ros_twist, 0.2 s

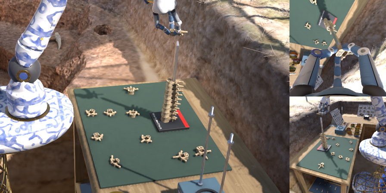R 607 54 428, 32 0 -95, 95 1 32, 22, tips 0 -9 146, 19 11 146, -22 12 146. Base. Camera 47 -1475 1110, 25 82 -52, 96 -26 6

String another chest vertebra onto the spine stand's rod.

twist: {linear: {x: 0.027, y: -0.031, z: -0.008}, angular: {x: 0.00, y: 0.00, z: 0.00}}
gripper: {position: 0.007}
thumb: {thumb_x: 0.000, thumb_y: 0.000, thumb_z: 0.000}
index: {index_x: 0.000, index_y: 0.000, index_z: 0.000}
middle: {middle_x: 0.000, middle_y: 0.000, middle_z: 0.000}
cmd_vel: {linear: {x: 0.000, y: 0.000}, angular: {z: 0.00}}
